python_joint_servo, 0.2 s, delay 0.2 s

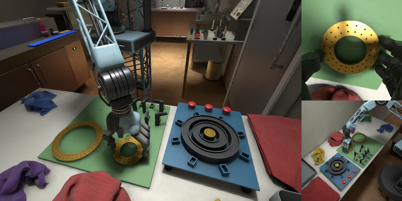R joints -26 57 22 88 -28 41 -55, 622 487 53, -1 0 -100, -44 90 0, 104, tips 0 -65 176, 30 63 178, 0 63 178, -30 62 178. Torso joints 574. Camera 889 744 533, -70 -39 -60, -47 88 -3
arm.servo_j([-0.462, 0.989, 0.376, 1.539, -0.486, 0.714, -0.965])
arm.gripper.move(0.104)
arm.move_thumb(0.000, -0.065, 0.176)
arm.move_index(0.030, 0.063, 0.178)
arm.move_middle(0.000, 0.063, 0.178)
arm.move_ring(-0.030, 0.062, 0.178)
torso.move(0.574)

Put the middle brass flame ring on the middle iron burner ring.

arm.servo_j([-0.468, 1.009, 0.369, 1.532, -0.491, 0.702, -0.961])
arm.gripper.move(0.105)
arm.move_ring(-0.030, 0.063, 0.178)
